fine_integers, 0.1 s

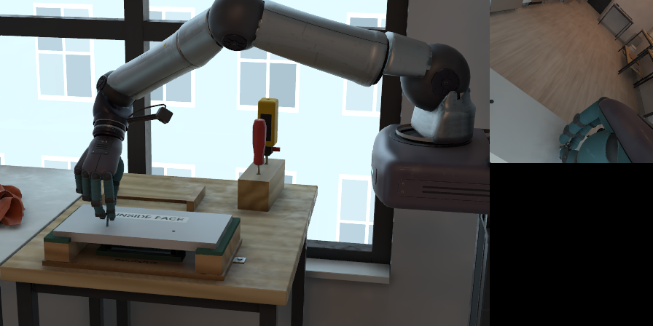R 638 38 92, 0 0 -100, 0 100 0, 2, tips 15 38 124, 24 54 126, 6 55 125, -10 41 65, -21 40 58. Base. Camera 156 1413 596, 16 -95 -27, -99 -17 2
63783,3848,9201,65,31406,-14,206,1504,3755,12436,2404,5402,12593,607,5519,12512,-982,4083,6467,-2101,3953,5848,0,0,0

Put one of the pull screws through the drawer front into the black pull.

63834,3873,9105,66,31453,-25,0,1510,3872,12404,2381,5327,12571,608,5527,12575,-986,4079,6474,-2069,3958,5856,0,8,0
